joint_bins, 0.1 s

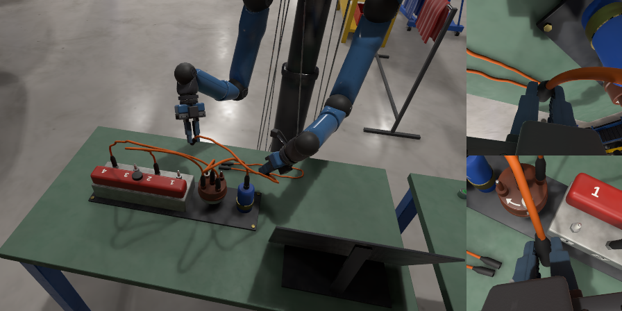R joints 32 9 121 29 -107 -56, 498 -359 208, 52 22 -83, 57 -81 14, 17. L joints -23 26 79 33 -101 69, 509 -93 119, -19 -51 -84, 65 -71 28, 16. Torso joints 787. Base. Camera 1288 -94 930, -71 -11 -70, -18 98 3

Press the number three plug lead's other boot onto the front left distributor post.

142 131 119 139 134 127 0 122 129 134 119 128 115 0 128 128 128 128
